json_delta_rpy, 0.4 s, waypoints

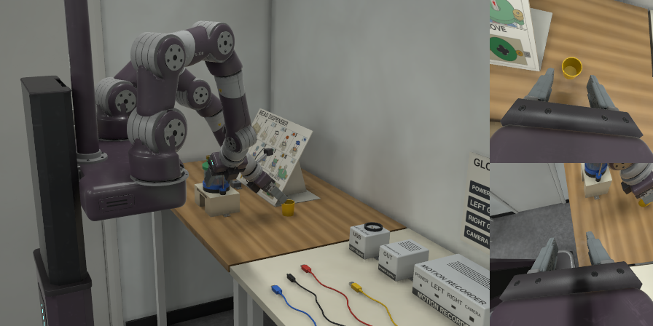R 315 84 237, 0 69 -72, 100 0 0, 56. L 608 274 77, 69 0 -72, 0 -100 0, 64. Base. Camera -301 -1433 803, 40 87 -30, 91 -42 0

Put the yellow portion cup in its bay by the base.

{"right": {"position": {"x": -0.1, "y": -0.2, "z": 0.1}, "rotation": {"roll": -0.1, "pitch": 0.1, "yaw": -0.6}}, "left": {"position": {"x": 13.0, "y": 0.4, "z": -5.0}, "rotation": {"roll": 0.1, "pitch": 0.0, "yaw": 0.0}}, "base": {"forward": -0.1, "left": -0.9, "turn_left": 0.0}}
